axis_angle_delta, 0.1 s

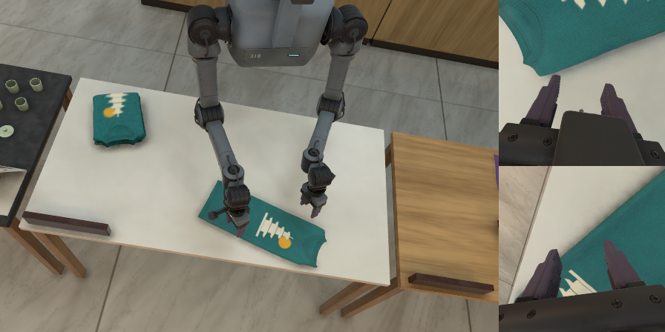R 548 -162 86, 14 3 -99, -91 -40 -14, 57. L 500 131 87, 15 3 -99, -91 -39 -15, 57. Base. Camera 1076 -362 1555, -46 17 -87, 14 98 12

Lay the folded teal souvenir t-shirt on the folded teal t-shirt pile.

right position: 0.8 1.8 0.1; rotation: -0.12 0.21 0.97 6.9
left position: -0.7 -2.5 0.1; rotation: -0.16 0.24 0.96 7.0
